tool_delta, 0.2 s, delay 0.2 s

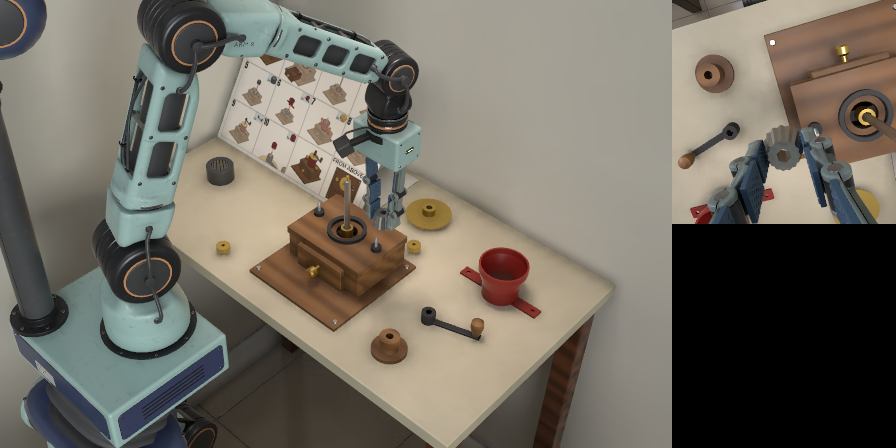R 83 1036 1221, 0 100 0, -72 0 70, 32. Base. Camera 1240, 0 66 75, 100 0 0

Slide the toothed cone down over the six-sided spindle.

R480581452500500499468
